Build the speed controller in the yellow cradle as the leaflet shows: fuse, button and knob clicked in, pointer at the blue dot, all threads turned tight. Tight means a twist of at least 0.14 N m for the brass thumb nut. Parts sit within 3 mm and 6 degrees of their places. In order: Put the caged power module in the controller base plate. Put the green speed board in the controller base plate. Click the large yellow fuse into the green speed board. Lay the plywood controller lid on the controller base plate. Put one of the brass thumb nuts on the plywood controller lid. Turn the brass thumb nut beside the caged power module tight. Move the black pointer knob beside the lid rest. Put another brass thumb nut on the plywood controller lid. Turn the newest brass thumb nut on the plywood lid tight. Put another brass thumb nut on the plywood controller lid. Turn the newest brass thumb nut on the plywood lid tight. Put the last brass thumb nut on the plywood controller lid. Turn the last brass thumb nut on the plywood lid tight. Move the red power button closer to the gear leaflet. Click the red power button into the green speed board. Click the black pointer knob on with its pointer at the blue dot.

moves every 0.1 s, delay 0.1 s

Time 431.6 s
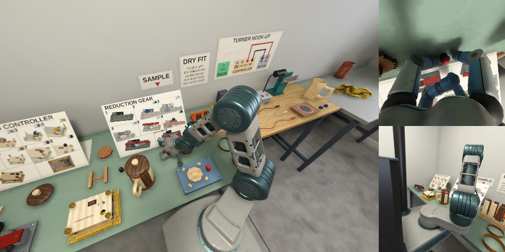C546 R462669371447574541426436521035t500478657i545500659m500532658r524500598e527559322

R501488498
R502483497i500500499
R502479497i499500499
R502480497
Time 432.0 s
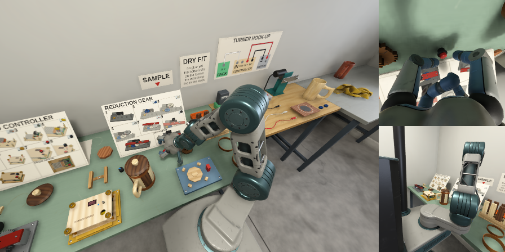C546 R462664370447574541426436521035t500478657i547500658m500532658r524500598e531557319

R502485498
R501492499
hold
hold
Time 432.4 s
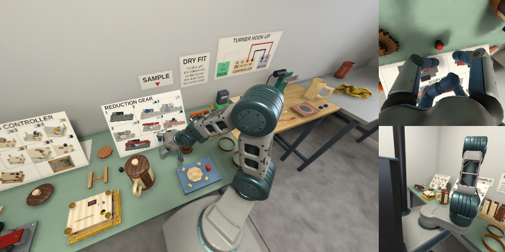C546 R463657369447574541426436521035t500478657i546500658m500532658r524500598e536555315

R500500500
R500500500499500499500t500496501i493500500m500495500r487500532
R499500500497501496500t500496500i487500500r451500559
R498499499494501493500t500497500i487500500m500495500
R497499499493500492500i487500500m500496500
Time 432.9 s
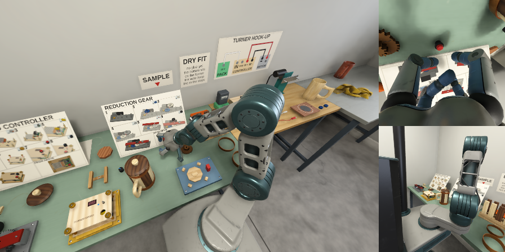C546 R463657369449576540425438522035t500475658i540500658m500529658r513500627e536554315

R498500499493500492500t500502499i498500499m500497499r485500508
R498500499493500491500t500506498i494500497m500491496r503500499
R497499499493501490500t500501500i497500499m500498499r499500500
R497499499492501489500t500503499i490500498m500493498r505500498
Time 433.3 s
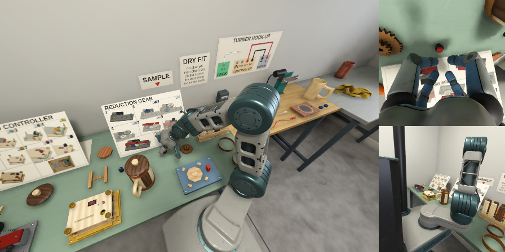C546 R462657369459585532418450528029t500477656i531500657m500524657r478500656e534554316

R497500500491501489500t500496501i497500501m500504502r495500502
R497500500491501489500t500497501
R497501499491501489500
R497500499491500489500m500502501r497500501
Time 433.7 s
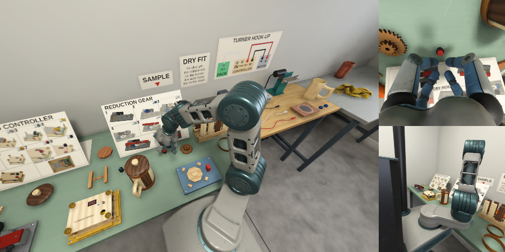C546 R461657368474594521412468535029t500476657i525500656m500523657r477500656e528555320

R497501499491500489500
R497500499492500489500
R497500499492501490500
R498501499493501491500
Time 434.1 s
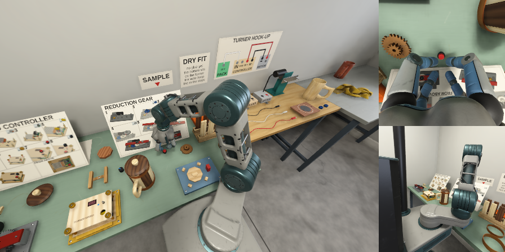C546 R461658367489599509408487538032t500475657i525500657m500525657r475500657e519557326

R498501500494500493500
R499503500497500496500
R500506500499500498500
hold
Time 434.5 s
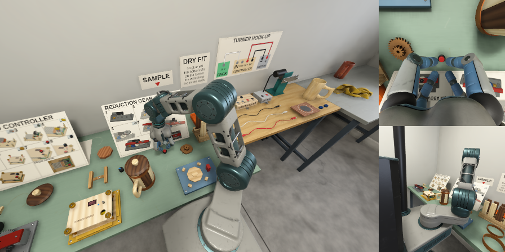C546 R460658367499600500408499539032t500475657i525500657m500525657r475500657e513559330

hold
hold
hold
hold
R500507500
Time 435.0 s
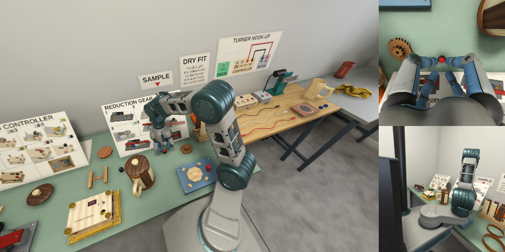C546 R460659367500600500408500539032t500475657i525500657m500525657r475500657e512560330

R500513500e496507504
R500519500e495509505
R500520500500499500500
R500517500
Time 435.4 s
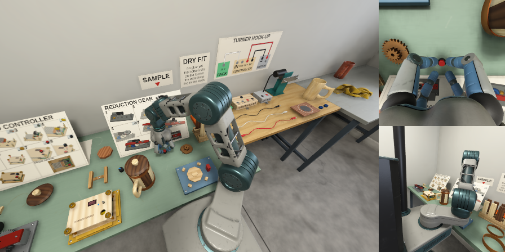C546 R460665367500600500408500539032t500475657i525500657m500525657r475500657e511562331

R499513500
hold
R500502500
hold
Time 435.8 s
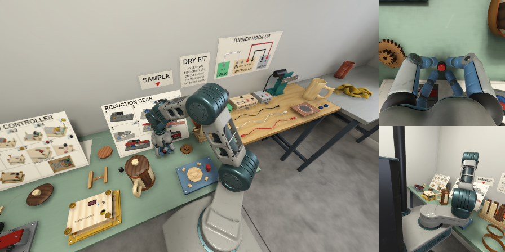C546 R460670367500600500408500538032t500475657i525500657m500525657r475500657e509564333

hold
Rt500505500i496500500m500495500r505500500
hold
Rt500505500m500495500r505500500
Rt500505500i496500500m500495500r505500500
Rt500505500i496500501m500495500r505500500
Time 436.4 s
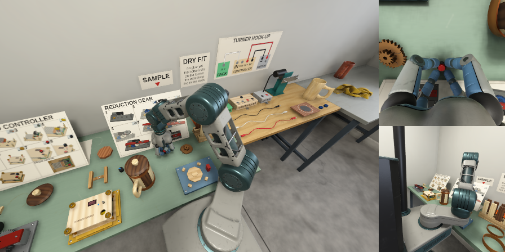C546 R460670367500600500408500538022t500480657i522500657m500521658r479500657e509563333

Rt500505500m500495500r505500500
Rt500505500i496500500m500495500r505500500
Rt500500499i494500500m500500499r501500500
Rt500499499m500500499
Rt500504498i497500498m500494497r505500497
Rt500508497i493500495m500489495r510500495
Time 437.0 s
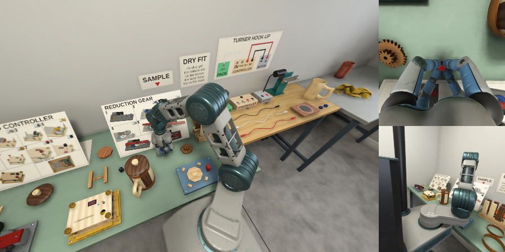C546 R460670367500600500408500538015t500483657i516500658m500518658r483500658e509563333

Ri493500495m500489496
Ri492500496r510500496
Rt500507497i491500496m500489495r511500495
Rt500508497m500488495r512500495
Rt500509497i489500495m500487494r513500494
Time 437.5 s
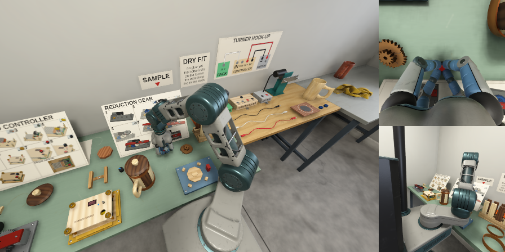C546 R460670367500600500408500538011t500485657i516500657m500516658r485500657e509563333

Rt500510496i488500494m500485493r514500493
R500499500t500510495i487500493m500484492r515500492
R500497500t500511494i486500493m500483491r516500492
R500495500t500512494i485500492m500482490r517500491
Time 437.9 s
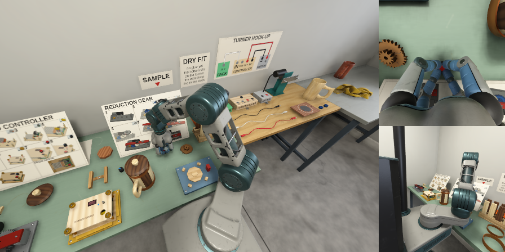C546 R460669367500600500408500538011t500486658i515500657m500516658r485500658e509563333

R500493500t500512493i484500491m501480489r518500490
R500493500t500513493
R500494500
R500495500
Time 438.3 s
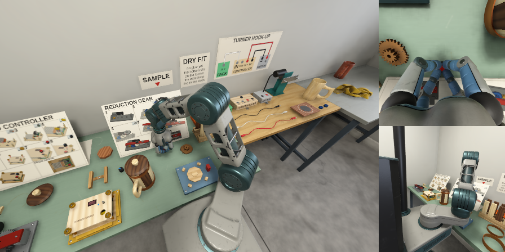C546 R460667367500600500408500538010t500486657i515500657m500515658r485500658e510562332

hold
hold
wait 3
Ri485500492m501480488
hold
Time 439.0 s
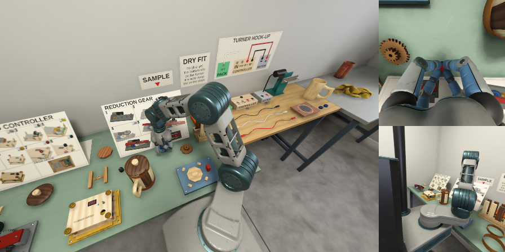C546 R460666367500600500408500538010t500486657i515500657m500515658r485500658e510562332

hold
Rm501480488
Rm501480488
Rm501480489
Ri486501493m501480489
Ri486501493m501480489r518501490
Ri486501493m501480489r518501490
Rm502480489r518501490
Ri486501493m502479489r518501490
Ri486501493m502479489r518501490
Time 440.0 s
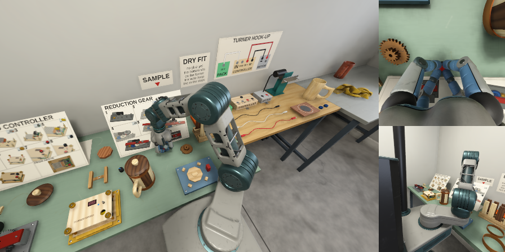C546 R460666367500600500408500538010t500486657i515500657m500515657r485500658e510562332

R500496500i486501493m502479488r518501490
R500490500i486501493m502479488r518501490
R495484500i486501493m502479488r518501490
R486482500i486501493m502479488r518501490
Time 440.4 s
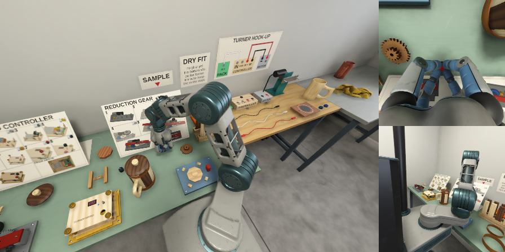C546 R460664367500600500408500538010t500486657i515500657m500515658r485500658e511562331

R473480499i486501493m502479488r518501490
R461480496500499500500i486501493m502479488r518501490
R453479492500496500500i486501493m502479488r518501490
R450478488500494500500t501513493i486501493m502479488r518501490
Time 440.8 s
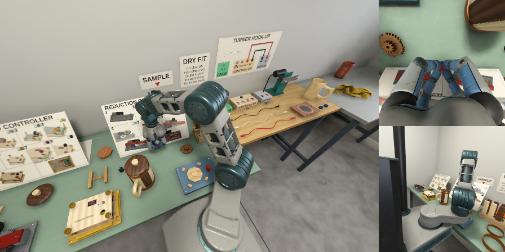C546 R450656366500600500407500538010t500486657i515500657m500515658r485500658e506561331

R451479482500491500500i487501493m502479488r518501490
R452479477500488500500i487501493m502479488r518501490
R455480471500486500500i487501493m502479488r518501490
R458481466500485500500i487501493m502479488r518501490
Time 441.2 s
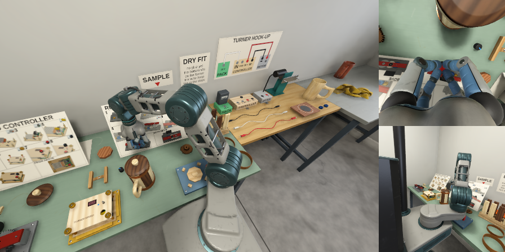C546 R429646359500600500403500526010t500486657i515500657m500515658r485500658e493563330

R462483462500483500500i487501493m503479487r518501490
R466485458500482500500i487501493m503479487r518501490e476505486
R470487453500482500500t501513492i487501493m503479487r518501490e481504483
R476489450500482500500t501514492i487501493m503479487r518501490e485501481
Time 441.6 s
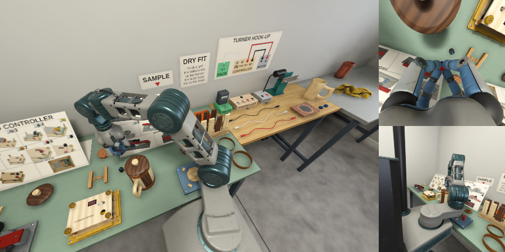C546 R413639343501600500400501502010t500486657i515500657m500515657r485500658e482564325

R481491447500482500500i487501493m503479487r518501490e488499480
R486494445500484500500t501513493i487501493m503479487r518501490
R493497444500486500500t501513493i487501493m503479488r518501490
R500500443500488500500t501513493i487501493m503479488r518501490
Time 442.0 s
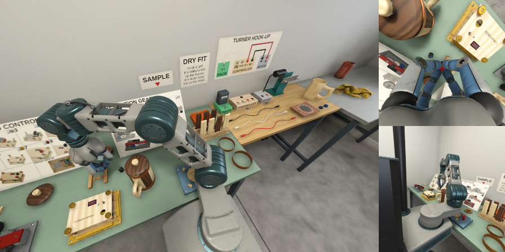C546 R404635321501600500403501476010t500486657i515500657m500515657r485500658e475565316

R507503446499492500500t501513493i487501493m503479488r518501490
R511505449499495500500t501513493i487501493m503479487r518501490
R513506457t501514493i487501493m503479487r518501490
R514506465500499500500t501514493i487501493m503479487r518501490
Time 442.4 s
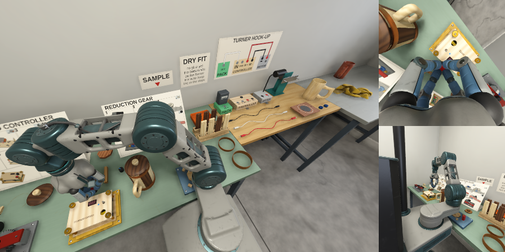C546 R406636298501600500407501464010t500486657i515500657m500515657r485500658e477562308

R511507476i487501493m503479487r518501490
R506510488t501514492i487501493m503479487r517501490
R502509497t501514492i487501493m503479487r517501490
Rt501514492i487501493m503479487r517501490
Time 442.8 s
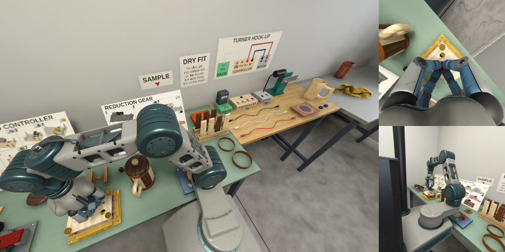C546 R410639287500600501407501463010t500486657i515500657m500515657r485500658e479561304

Ri487501493m503478487r517501490
R500500500t501513493i487501494m503478488r517501491
Rt501513493i487501494m503478488r517501491
Ri487501493m503478487r517501490
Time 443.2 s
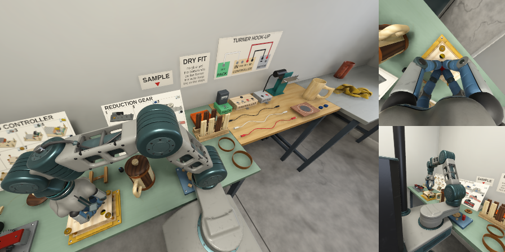C546 R410641287501600500407501463010t500486657i515500657m500515657r485500657e479562304

Rt501514493i487501493m503478487r517501491
Rt501514493i487501493m503478487r517501491
Rt501514493i487501493m503478487r517501491
Rt501514493i487501493m503478487r517501491
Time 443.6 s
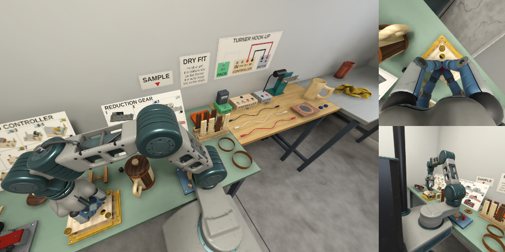C546 R410641287501600500407501463010t500486657i515500657m500515657r485500658e479562304

Rt501514492i487501493m503478487r517501491
R500502500500500499500t501514492i487501493m503478487r517501491
R499504500501500496500t501514492i487501493m504478487r517501491
R498509499503500493500t501514493i486501493m504478487r517501491
R497516498504500491500t501514493i486501493m504478487r517501491
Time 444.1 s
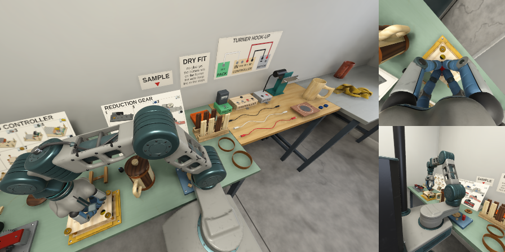C546 R410642287504600501407505463010t500486657i515500657m500515657r485500658e477562304

R498521499503500493500t501514493i486501493m504478487r517501491
R499522500502500496500t501514492i486501493m504478487r517501491
R501519500t501514492i486501493m504478487r517501491
R501514500t501514492i486501493m504478487r516501491e497506499
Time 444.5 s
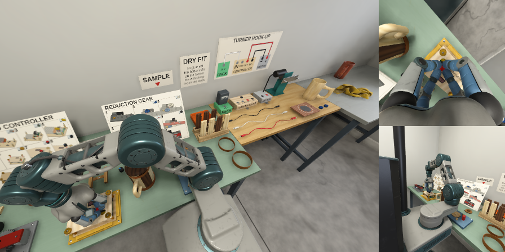C546 R410650287513599505408514463010t500486657i515500657m500515657r485500658e469566301

R501510500t501514493i486501493m504478487r516501491e499507500
R500506500t501514493i486501493m504478487r516502491
R499504499t501514492i486501492m504478486r516502491
Rt501514492i486501492m504478486r516502491
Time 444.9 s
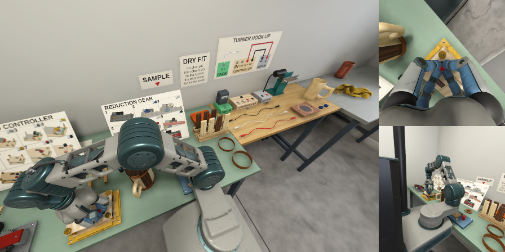C546 R410654286513599506408514463010t500486657i515500657m500515657r485500658e468568301

R499500500499500502500t501514492i486501492m504478487r516502491
R501500501498500506500t501514492i486501493m504478487r516502491
R503501502497500508500t501514492i486501493m504478487r516502491
R504501501496500509500t501514492i486501493m504478487r516502491
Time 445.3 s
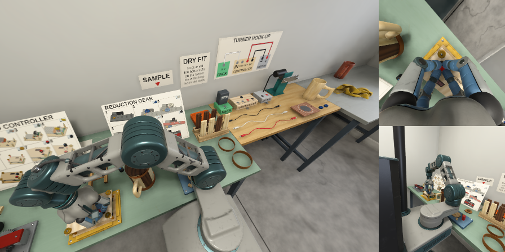C546 R410655287508600504407509463010t500486657i515500657m500515657r485500658e470568301

R503501500496500507500t501514492i486501492m504478487r516502491
R502501500t501514493i486501493m504478487r516502492
R500501501t501514493i486501493m504478487r516502492
Rt501514493i486501493m504478487r516502492
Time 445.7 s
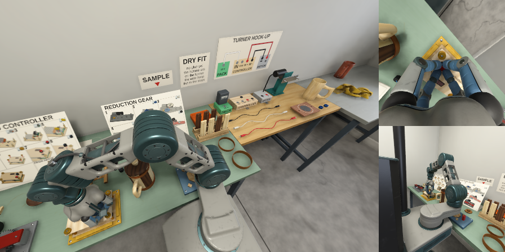C546 R410655287500600500407500463010t500486657i515500657m500515657r485500658e476565304

Rt501514492i486501492m504478487r516502491
R501500500t501514492i486501492m504478487r516502491
Rt501514492i486501492m504478487r516502491
R500501500t501514493i486501493m504478487r516502492
R500502500t501514493i486501493m504478487r516502492
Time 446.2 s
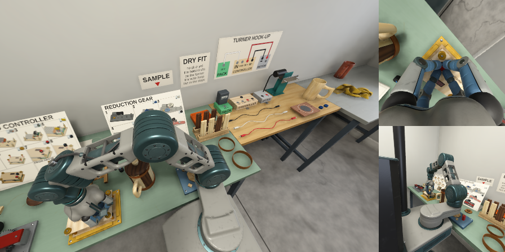C546 R411655287500600500407500463010t500486657i515500657m500515657r485500658e476565304

R500503500t501514493i486501493m504478487r516502492
R500504500t501514492i486501492m504478487r516502491
R500504500t501514492i486501492m504478487r516502491
R500504500t501514492i486501492m504478487r516502491
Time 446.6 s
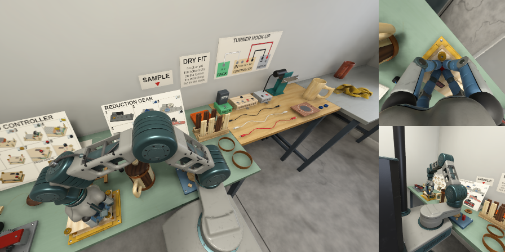C546 R410657287500600500407500463010t500486657i515500657m500515657r485500658e476566304

R500505500t501514493i486501493m504478487r515502492
R500506500t501514493i486501493m504478487r515502492
R500507500t501514493i486501493m504478487r515502492
Rt501514492i486501493m504478487r515502492
R500505500t501514492i486501493m504478487r515502492
